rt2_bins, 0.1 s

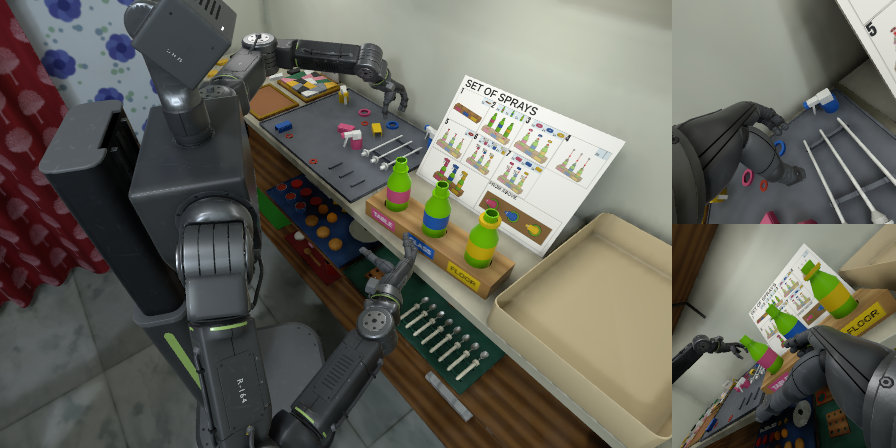R 375 -72 937, -14 99 0, 99 14 0, 81, tips 13 -10 103, 18 89 104, 3 90 105, -11 90 102, -24 88 86. L 552 423 955, 0 -2 -100, -88 -47 0, 56, tips 12 -5 104, 20 -73 105, 6 -73 105, -8 -33 55, -17 -33 50. Base. Camera 181 -604 1569, 12 69 -71, 98 -21 -4

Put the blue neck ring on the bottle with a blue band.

0 128 128 128 128 128 128 0 128 128 128 128 128 128 128 128 128 128 128 128 128 128 128 135 145 123 128 128 140 78 128 128 128 128 128 128 128 128 128 128 128 128 128 128 128 128 128 128
